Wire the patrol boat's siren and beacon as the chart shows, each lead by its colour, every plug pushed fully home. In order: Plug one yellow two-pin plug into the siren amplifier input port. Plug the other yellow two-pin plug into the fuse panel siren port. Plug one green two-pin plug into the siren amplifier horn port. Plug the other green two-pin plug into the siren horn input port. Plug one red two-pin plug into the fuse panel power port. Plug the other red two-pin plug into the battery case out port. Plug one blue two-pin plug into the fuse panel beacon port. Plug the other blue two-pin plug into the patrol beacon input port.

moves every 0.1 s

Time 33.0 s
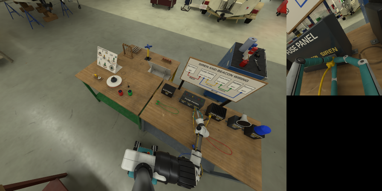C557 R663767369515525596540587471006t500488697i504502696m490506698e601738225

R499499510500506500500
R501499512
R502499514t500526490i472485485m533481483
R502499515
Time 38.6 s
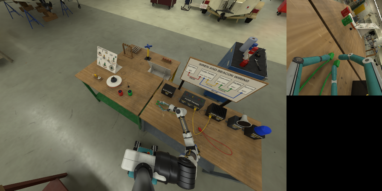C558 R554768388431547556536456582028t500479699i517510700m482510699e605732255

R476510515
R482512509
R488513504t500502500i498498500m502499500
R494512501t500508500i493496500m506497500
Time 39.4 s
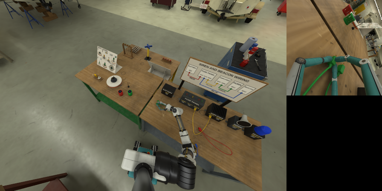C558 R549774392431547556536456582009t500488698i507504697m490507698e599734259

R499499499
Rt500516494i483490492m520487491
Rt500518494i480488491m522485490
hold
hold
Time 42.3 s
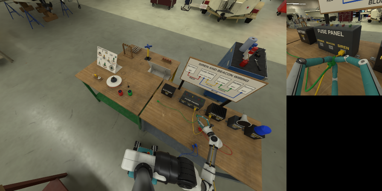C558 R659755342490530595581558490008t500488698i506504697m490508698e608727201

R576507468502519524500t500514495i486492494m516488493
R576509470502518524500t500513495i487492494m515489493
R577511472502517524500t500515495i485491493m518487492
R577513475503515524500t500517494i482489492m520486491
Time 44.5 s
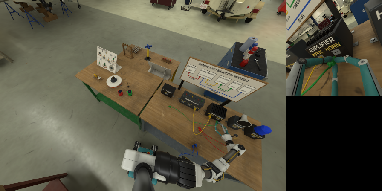C558 R711766328506525597538589474008t500488698i506504697m490508699e624718225

hold
R499497500500501500500
R499497501500503500500
R500497502500504500500
R500497502501504500500
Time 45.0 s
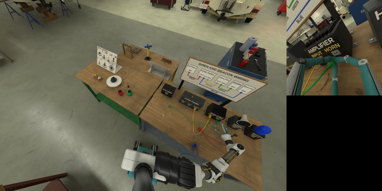C558 R712766329509525596537589473008t500488698i506504697m490508699e623719225

R501497502501504500500
R502497503
R501497504500503501500
R501497505
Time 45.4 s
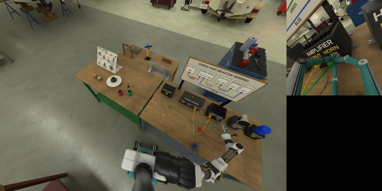C558 R713766330512525596535590473008t500488698i506504697m490508699e622720225

R500499505
R499500506
R499501506
R500501505
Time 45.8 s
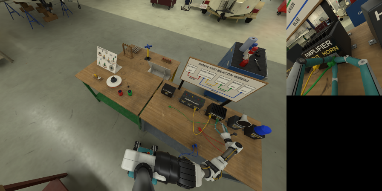C558 R714767332512525596535590472008t500488698i506504697m490508699e623719227

R500500504
R501500505t500514495i486492493m516487492
R501499506t500516494i484490492m519486491
R501499507t500518493i482489491m521484490
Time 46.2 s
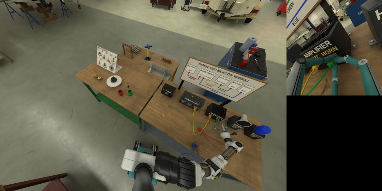C557 R715767334512525596535590473007t500489698i505503697m490508699e624719230

Rt500518493i481488490m523484489
hold
R499498504m522483489
hold
hold
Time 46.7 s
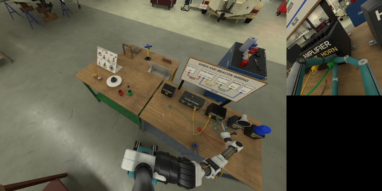C557 R715767334512525596535590473007t500489698i505503697m491508699e625718231

R498498504498504500500t500524490i473484485m530478483
R497498505497508501500t500526489i471483484m532477481
R496497507497510501500m533476481
R496497509498509501500
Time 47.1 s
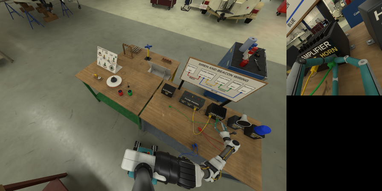C557 R716767334519527594532589468006t500490697i504504697m491509698e622721227

R498498511
R499498512500503501500
R501498514i471481483m532474480
R501498515m533477481
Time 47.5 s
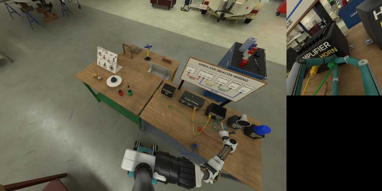C557 R716767336522528593530589466006t500491696i504504696m492510698e620722225

Re507494514
R499498512
hold
hold
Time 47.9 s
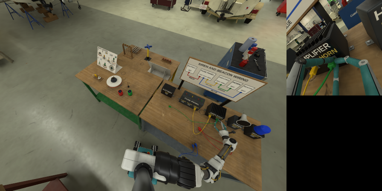C557 R716767337523528593530589466005t500492696i503505696m492511698e621721226

R498498511
hold
R498498509t500512495i485490493m517487492
R498498506t500499500i500500501m500500501
R497498502i501500500m499500500
R497498498t500498501m498500500
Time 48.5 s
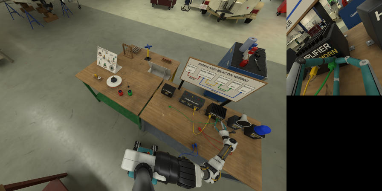C557 R716767336523528593530589466010t500491696i505507696m492513699e621721225

R494497489t500498500i501500499m498499499
R491496479t500497500i501500500m497500500
R493490466t500497500i502501500m497501500
R499482454t500498500i501501500
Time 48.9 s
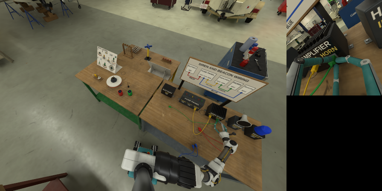C558 R714766331522528593530589466014t500487696i507507696m489513699e619722218

R493474460499501500500t500496501i507503501m495500500
R473471482498504500500t500494502i509503502m495499500
R452473506497505499500t500494503i509503503m495498501
R440478522497505498500t500496502
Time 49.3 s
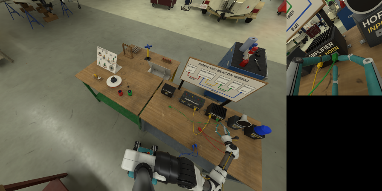C557 R709759323525531592528588463027t500481698i516510698m483512699e615720203

R438482527498504497500t500497501i503501501m498499501e489495470
R435485532499501494500e480511487
R429488535499497491500e468527502
R425490539500492486500e471526505
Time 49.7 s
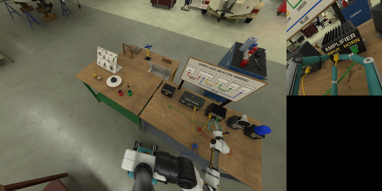C557 R689755332529532590532585459031t500478699i519511699m481512700e608723196

R424492540502486482500e489509501
R429495538503480478500e523478492
R435498534505475477500
R444501529505474477500
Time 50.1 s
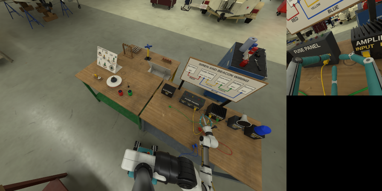C558 R667752345518525595557576469032t500478699i519511699m481512700e609723195

R454504523505475479500e589406516
R461505518505476479500
R463503517506475478500
R463501517507473477500
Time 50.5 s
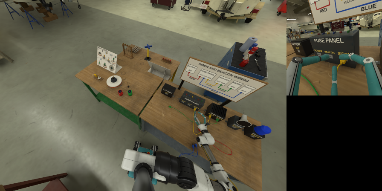C557 R651754353497517598579561492032t500478699i519511699m481512700e632698202

R465501517508472477500
R466501517508471476500
R466503517508471476500
R467504517508470476500
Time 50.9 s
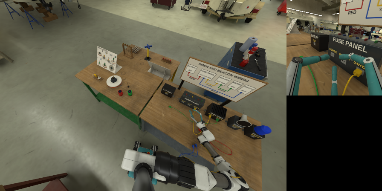C558 R639754359471512595590538522032t500478699i519511699m481512700e639692216

R467505517508471476500
R469504517508471476500
R470504517509471476500
R471504517509471476500
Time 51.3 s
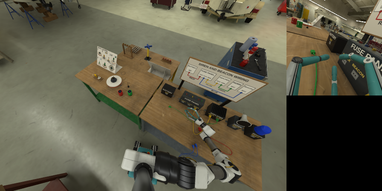C558 R628756363447515583585510552032t500478699i519511699m481512700e639696230

R471504517509471476500
R472504518509472476500
R472504518510472476500
R472504518510472476500
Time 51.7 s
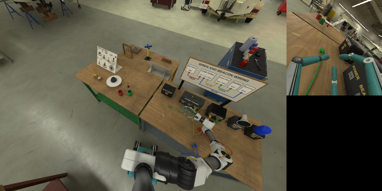C558 R618758368428524566563483575032t500478699i519511699m481512700e636699246

R471505518510472476500
R471506517510473477500
R470508517509476479500
R470510516507480482500
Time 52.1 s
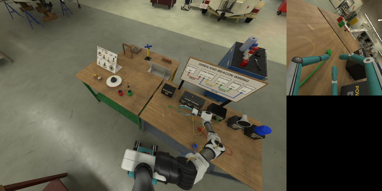C558 R609762372419537546532462587032t500478699i519511699m481512700e631699263

R472511514505487488500
R476511511
R484507506501497497500
hold
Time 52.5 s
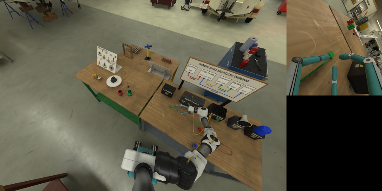C558 R601766376418543538517455588032t500478699i519511699m481512700e628699270

R496500500
R498499499500500500500
hold
hold
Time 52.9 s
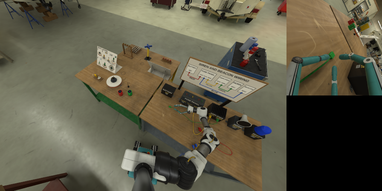C558 R601767376418544538517455588032t500478699i519511699m481512700e627700271

R489501503
R480505508500499500500
R468509514
R464511517500499499500
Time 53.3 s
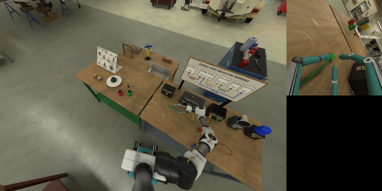C558 R596768379418543537516455588032t500478699i519511699m481512700e625701273

R467513514
R476513509t500503500i498499500m503498499
R486512504t500508500i493496500m505497499
R493508501t500510500i491494500
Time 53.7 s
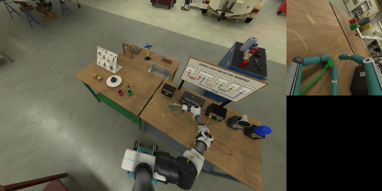C558 R588773382418544537515455588025t500481699i516510699m483510699e621704277

R497504500t500499500i496497500m499500500
R498502499t500501500m500497500
Rt500509497i492496496m510491496
Rt500517495i484491493m518489493
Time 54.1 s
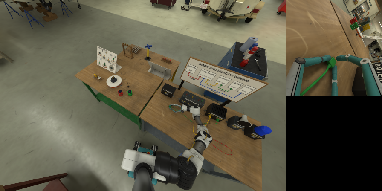C558 R588774383418544537516455588018t500484700i510506698m484511699e620705277

Rt500512496i489494496m514490495
Ri496498499m512487495
Rt500512496i495497498m514484494
Rt500513495i493496497m515483493
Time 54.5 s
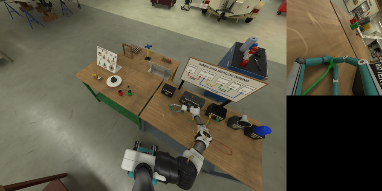C558 R588775383418544537516455588011t500486699i503502696m487512699e620705277

Rt500514495m516483493
Ri492497497m516482493
Rt500515495m516482492
Ri491496496m517481491
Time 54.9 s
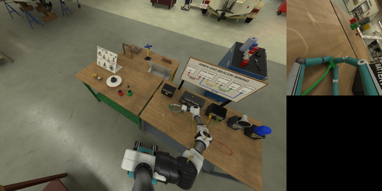C558 R588774383418544537516455588010t500486699i502502695m487512699e620705277

R499498498m517480491
Rt500516494i491496496m518480491
Ri490496496m518480490
Rt500517494m519479490
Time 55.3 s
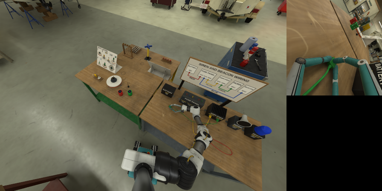C558 R588774383418544537516455588010t500486699i502501695m486512699e620705277

hold
R499499499i489496495m520478489
hold
R502494497t500518493i488495494m521477488
R508485493499501500500t500519493
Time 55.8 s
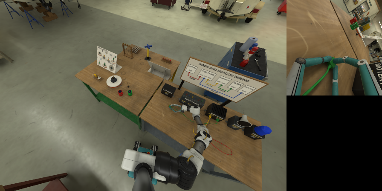C558 R588774383418544537516455588010t500486699i501501695m486511699e620705277

R519475486497504500500m521477489
R531468478494509500500
R544465470491514499500
R554466462489518499500m521476488
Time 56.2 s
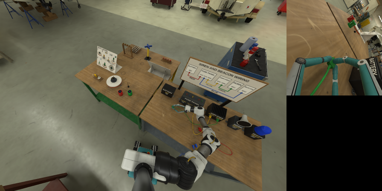C558 R597767377421546541522460589009t500486699i501501695m486511699e630698267

R561469458489521498500
R564474455489523497500
R566478454490524496500
R567481454491524496500i489496495m521476488
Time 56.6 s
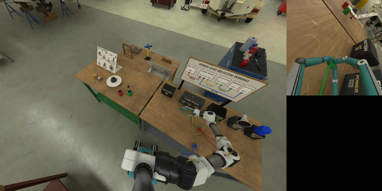C558 R618759365435554552543470585009t500486699i501501695m486511699e642685246

R567484454492524496500
R567487455494524495500
R568490455495524495500
R568492455496524494500t499519493i490497496m521475488
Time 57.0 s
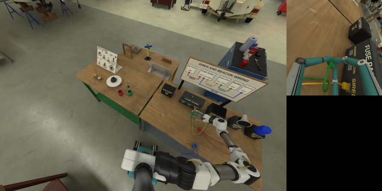C558 R641755352453562563563473573009t500486699i501501695m486511699e647672228

R568493456497524494500
R568495457499525493500
R568496457500525493500
R568498457501526493500
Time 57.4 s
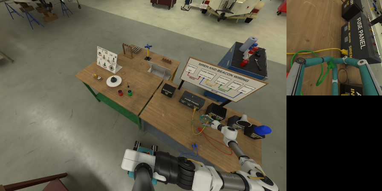C558 R665754339476566572578470554010t500486699i501501695m485511699e647660217

R569500458502526493500
R570502459503526493500t499519493i491497497
R569504460504526494500
R567505462505526494500
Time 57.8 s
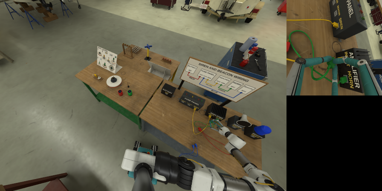C558 R690754327501564577588463530010t500486699i500501695m485511699e646651211

R563507464506525495500
R561509466506524496500t499519493i492498497m521475487
R560510469507524496500
R564512472508525497500
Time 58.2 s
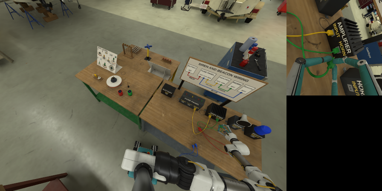C557 R712757316524558578591458503010t500486699i500502695m484510699e646652209

R567513474509526497500
R565515479509523497500t499519493i494497497m524476487
R560515484508519498500t499519493m524477487
R548513491505513498500t499519493i495497498
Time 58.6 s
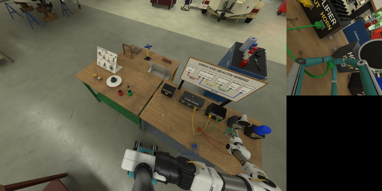C557 R734762308544550575587457477010t500486699i500502695m483509699e647660216

R536510496t499519493e501532531
R521506499t499519493e500524524
Rt498518493m525477487e500515517
Rt498518493i496497498
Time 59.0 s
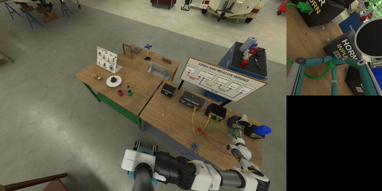C558 R744765307549548573586457471010t500486699i500502695m483510699e647667222

Rt498519493
R497497500t498519493
Rt498519493
Rt498519493m525478487
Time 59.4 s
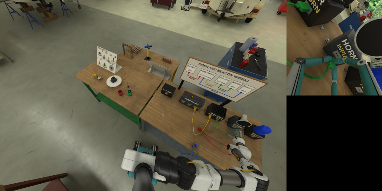C558 R745765307549548573585457471010t500486699i500502695m484510699e647667223

R497497501500500498500t498519493
R497497502499499497500t498519493
R497497503498498496500t498518493
R498496502498498495500t498518493
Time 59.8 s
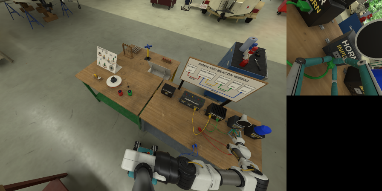C558 R745765308550547573584454472010t500486698i500502695m484510699e647667223

R498496502498498495500t498518493
R498496502498498495500t498518493
R498497503498498496500t498518493
R498497503498499496500t498518493
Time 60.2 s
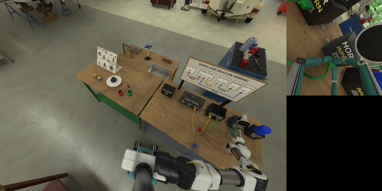C558 R746765309550546573583449475010t500486698i500502695m484510699e647667224

R497496503499499496500t498518493m525477486
R497496503499499496500t498518494
R498497504t498518494
R500498505t498519493
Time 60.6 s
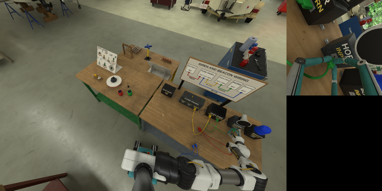C557 R746764310551545573581446477010t500486699i500501695m484510699e647668224

R501500505t498519493
R502500504t498519493
R501499503t498519493
R500497504t498519493
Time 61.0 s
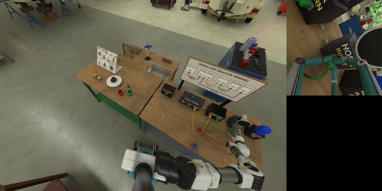C557 R747765312551546573581446477010t500486698i500501695m484510699e647670226

R500496505t498519493
R500496507t498519493
R500496508t498519494
R500497508t498519494
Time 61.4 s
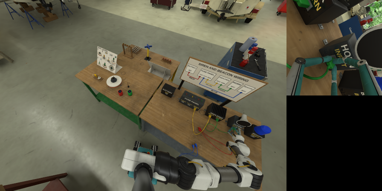C557 R748765313551546573581446477010t500486699i500501695m483509699e647670228

Rt498519494m526478487
Rt498519493m526479487
Rt498519493
Rt498519493i497497499
R498497505t498519493
Rt498519493
Rt498519494
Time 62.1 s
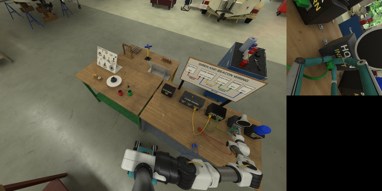C557 R749765314551546573581446477010t500486698i500501695m483509699e648671229

Rt498523492i493496498m533475482
R499497505502498499500t498528489i487492494m540472477
R500498505503497498500t498529488i486491493m541472476
R500498506503496498500t498528489m537474479
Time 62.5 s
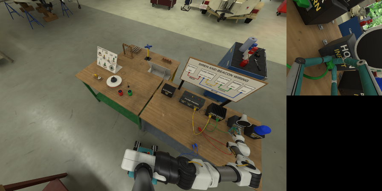C557 R749765314550545574581446478009t500486698i500500695m484509698e648672229

R500498508503497498500t498528489
R501498510t498528489
R502498512t498528489i488492494
R502498513t500529488i479487487m537480483
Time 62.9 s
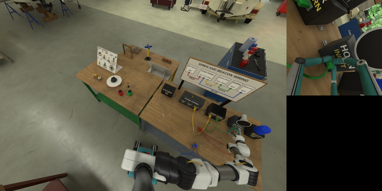C557 R750764315549544576581446479010t500486698i499500694m483508698e647674231

R503497515501499499500
hold
hold
hold
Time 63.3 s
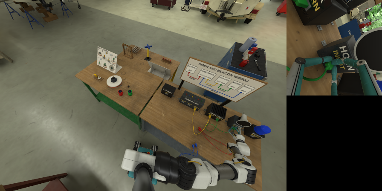C557 R751764316549544576581445480011t500486698i497499692m483509698e647675233

hold
R499498507t500523491i485491492m531483487
R498498504t500509497i494497497m512493496
R497498500t500499500i501500500m500500501
R495497496t500499500i501501500m499500500
R489495488t500498500i503501501m499500500
